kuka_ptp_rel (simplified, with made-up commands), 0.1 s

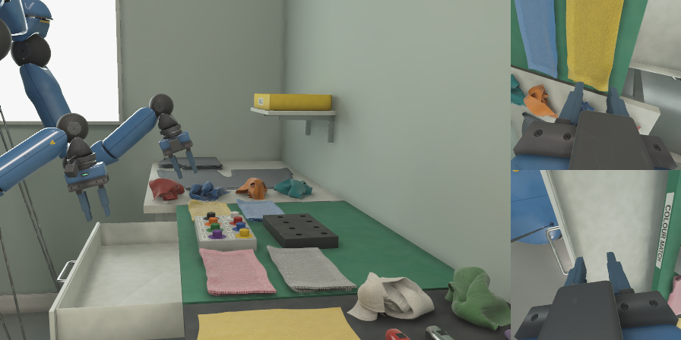R joints -16 -23 146 -4 -110 -76, 305 -165 869, 23 0 -97, 97 0 23, 36. L joints -10 15 116 -2 -111 -85, 547 138 923, 35 -3 -94, -93 8 -35, 40. Torso joints 628. Base. Camera 464 -1482 1181, 18 97 -15, 98 -18 1

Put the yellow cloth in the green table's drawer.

R: PTP_REL {A1 -1.14, A2 2.86, A3 -0.65, A4 -1.06, A5 -1.03, A6 0.46}
